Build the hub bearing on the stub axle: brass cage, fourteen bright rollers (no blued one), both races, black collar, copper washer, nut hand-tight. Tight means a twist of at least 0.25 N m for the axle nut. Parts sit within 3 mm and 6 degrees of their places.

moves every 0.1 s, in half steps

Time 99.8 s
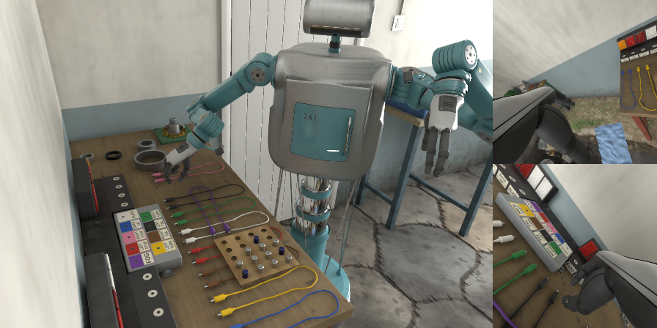C529 R446660507481598506415487449012t515528624i515566625m507544574e460628588 L605591428500600500530500595096t515512623i521394624m504394625e668587467

R554510397505472495500
R556512397504476495500
R557512400504478495500
R560510403503478497500
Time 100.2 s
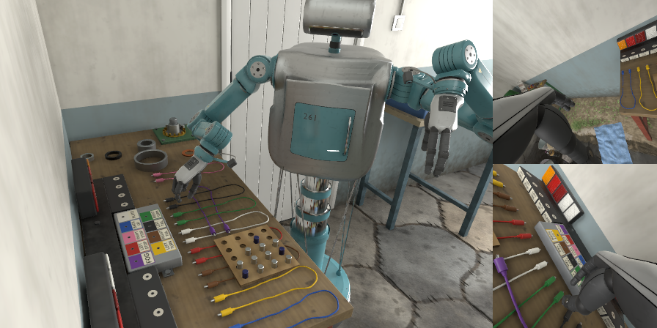C529 R459662483483598507427492432012t515528624i515566625m507544574e464635567 L605591427500600500530500596096t515512623i521394624m504394625e668587467

R562510405503480497500
R564510406503484497500
R566510406502486499500
R569510409502486499500
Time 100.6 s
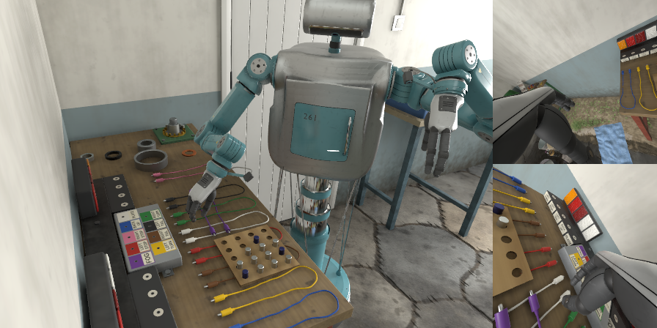C529 R473665463484598508435495424012t515528624i515566625m507544574e472638547 L605591427500600500530500596096t515512623i521394624m504394625e668587467

R570510412501488498500
R572510414501490498500
R574510415500494500500e555484422
R576510415500494500500
